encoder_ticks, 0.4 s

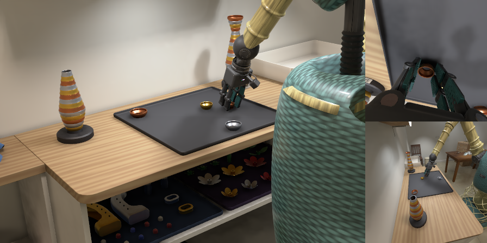R joints 151 16 1 117 -53 -16 46, 735 -313 32, 39 -4 -92, 10 100 0, 36. Torso joints 496. Camera -550 919 669, 73 -57 -37, -63 -77 -5
3769,2226,2058,3384,1440,1871,2567,36,496

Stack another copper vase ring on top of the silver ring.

3802,2255,2092,3375,1444,1805,2557,33,497
